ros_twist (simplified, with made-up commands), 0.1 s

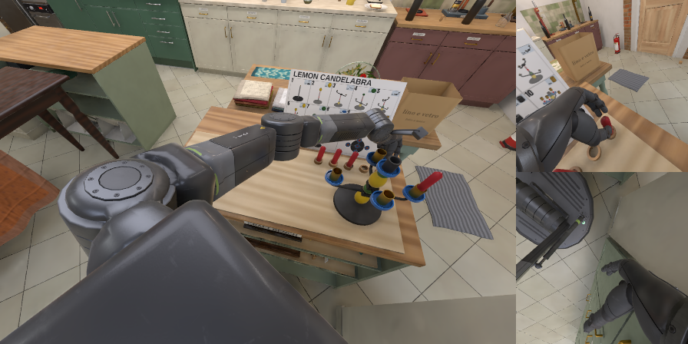R 39 -296 735, -86 -17 -48, 50 -9 -86, 96, tips 15 -12 123, 24 105 124, 6 106 125, -10 40 66, -21 39 60. L 704 20 930, 5 -41 -91, -100 -2 -5, 26, tips 15 -27 124, 24 -68 125, 6 -68 125, -10 -40 65, -22 -39 59. Base. Head 44 53. Camera 45 50 1453, 43 42 -80, 69 -72 0

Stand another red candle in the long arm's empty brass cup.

right_twist: {linear: {x: 0.000, y: 0.000, z: 0.000}, angular: {x: 0.00, y: 0.00, z: 0.00}}
right_gripper: {position: 0.096}
right_thumb: {thumb_x: 0.000, thumb_y: 0.000, thumb_z: 0.000}
right_index: {index_x: 0.000, index_y: 0.000, index_z: 0.000}
right_middle: {middle_x: 0.000, middle_y: 0.000, middle_z: 0.000}
right_ring: {ring_x: 0.000, ring_y: 0.000, ring_z: 0.000}
right_little: {little_x: 0.000, little_y: 0.000, little_z: 0.000}
left_twist: {linear: {x: -0.002, y: -0.004, z: -0.042}, angular: {x: 0.00, y: 0.00, z: 0.00}}
left_gripper: {position: 0.018}
left_thumb: {thumb_x: 0.001, thumb_y: -0.021, thumb_z: 0.004}
left_index: {index_x: 0.001, index_y: 0.036, index_z: 0.004}
left_middle: {middle_x: 0.000, middle_y: 0.041, middle_z: 0.004}
left_ring: {ring_x: 0.000, ring_y: 0.000, ring_z: 0.000}
left_little: {little_x: 0.000, little_y: 0.000, little_z: 0.000}
cmd_vel: {linear: {x: 0.000, y: 0.000}, angular: {z: 0.00}}
head: {pan: 0.00, tilt: 0.00}
